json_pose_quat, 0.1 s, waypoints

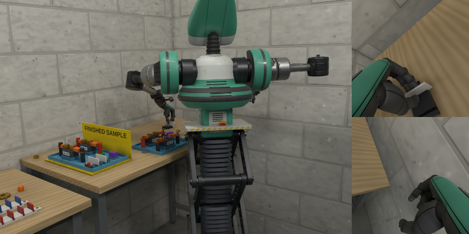R 436 -304 191, 0 0 -100, 100 -1 0, 24, tips 15 20 124, 15 74 126, 7 44 74, -10 40 66, -22 39 59. L 634 180 38, 2 0 -100, -75 66 -1, 11, tips 15 -34 124, 24 -59 126, 6 -60 125, -10 -40 66, -21 -39 60. Base. Camera -1471 266 502, 98 -6 -20, -7 -100 -3
{"right": {"position": [0.436, -0.304, 0.191], "rotation": [0.000, 0.711, 0.703, 0.001], "gripper": 0.024, "thumb": [0.015, 0.020, 0.124], "index": [0.015, 0.074, 0.126], "middle": [0.007, 0.044, 0.074], "ring": [-0.010, 0.040, 0.066], "little": [-0.022, 0.039, 0.059]}, "left": {"position": [0.634, 0.180, 0.038], "rotation": [0.008, -0.413, 0.911, -0.002], "gripper": 0.011, "thumb": [0.015, -0.034, 0.124], "index": [0.024, -0.059, 0.126], "middle": [0.006, -0.060, 0.125], "ring": [-0.010, -0.040, 0.066], "little": [-0.021, -0.039, 0.060]}, "base": [0.000, 0.000, 0.000]}

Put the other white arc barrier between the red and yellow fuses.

{"right": {"position": [0.436, -0.303, 0.191], "little": [-0.021, 0.039, 0.059]}, "left": {"rotation": [0.005, -0.414, 0.910, 0.000], "gripper": 0.000, "thumb": [0.015, -0.039, 0.124], "index": [0.024, -0.052, 0.126], "middle": [0.006, -0.053, 0.125], "ring": [-0.010, -0.040, 0.067], "little": [-0.021, -0.040, 0.058]}}
